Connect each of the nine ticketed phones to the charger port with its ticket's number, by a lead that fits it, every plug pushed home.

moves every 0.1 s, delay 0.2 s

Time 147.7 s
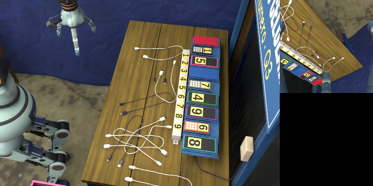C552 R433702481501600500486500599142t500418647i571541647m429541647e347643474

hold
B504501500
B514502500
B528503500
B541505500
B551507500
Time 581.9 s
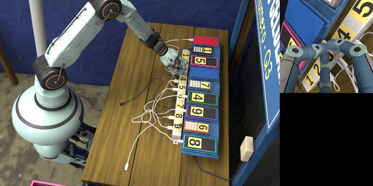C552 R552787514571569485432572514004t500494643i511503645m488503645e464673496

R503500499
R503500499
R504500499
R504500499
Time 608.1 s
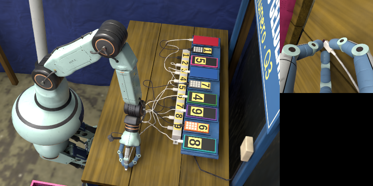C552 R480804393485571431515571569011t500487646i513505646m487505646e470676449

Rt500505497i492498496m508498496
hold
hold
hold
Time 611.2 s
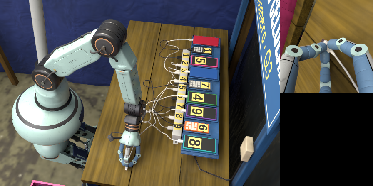C552 R480800393486571431514570570005t500494643i512504645m488503645e468673450

R504465519499493500500
R505464527499492501500
R507466535500491501500
R508472540500490500500
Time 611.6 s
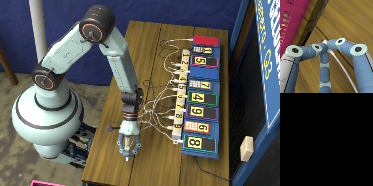C552 R482786401493570429507571570004t500494643i512503645m488503645e456662458

R508477543500489500500
R508481545500488500500
R509485547500488501500
R509487549500487501500
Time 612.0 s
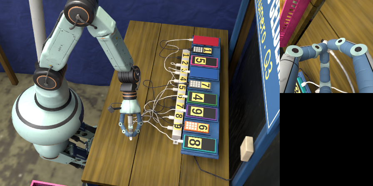C552 R486774422506570429494571570004t500494643i512503645m488503645e444654468

R509489549500487500500
R508491549501486500500
R508493550501486500500
R509494550500486500500
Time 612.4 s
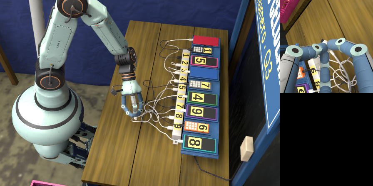C552 R491770444520570432480571567004t500494643i512503645m488503645e437650474

R510495550500485500500
R509497551500485500500
R509498550500485500500
R510499549501485500500
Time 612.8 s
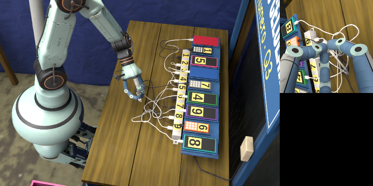C552 R495768463533570436467572562004t500494643i512503645m488503645e435650479

R510499549501485500500
R510500550500485500500
R510501550500485500500
R512502550501485500500
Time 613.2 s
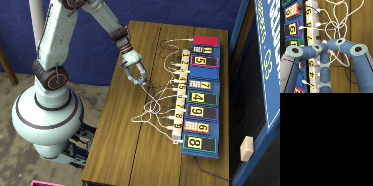C552 R500767488548570446453572551004t500494643i512503645m488503645e436651486

R513503549501485500500
R513505548500486500500
R515506547500486500500
R518507547500486500500
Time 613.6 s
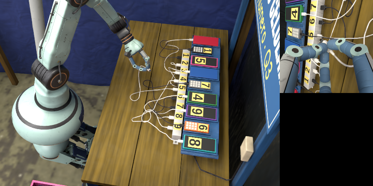C552 R506769510558570458443572540004t500494643i512503645m488503645e438655494

R521508544501486500500
R525510543501486500500
R530512536500488500500
R536515530500488500500
